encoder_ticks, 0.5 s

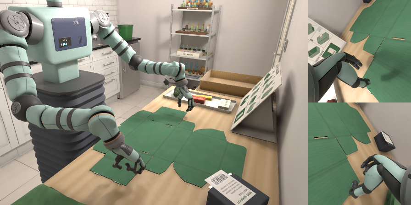R joints 28 22 -9 74 51 -81 18, 541 -268 29, -14 -4 -99, 96 26 -14, 28, tips 13 11 91, 13 68 92, 5 36 63. L joints 30 27 -14 76 56 -81 23, 542 266 42, -14 3 -99, -96 26 14, 41, tips 13 -13 104, 18 -66 105, 4 -66 105. Torso joints 381. Base. Camera 855 -722 528, -40 82 -41, 89 45 2
2370,2300,1950,2886,2633,1121,2250,28,13,11,91,13,68,92,5,36,63,2384,2353,1885,2908,2684,1126,2307,41,13,-13,104,18,-66,105,4,-66,105,381,0,0,2048

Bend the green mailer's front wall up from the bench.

2338,2296,1938,2876,2613,1177,2219,28,13,11,90,13,68,91,5,37,63,2344,2346,1874,2915,2651,1171,2300,41,13,-12,104,18,-65,105,4,-66,105,380,0,0,2048
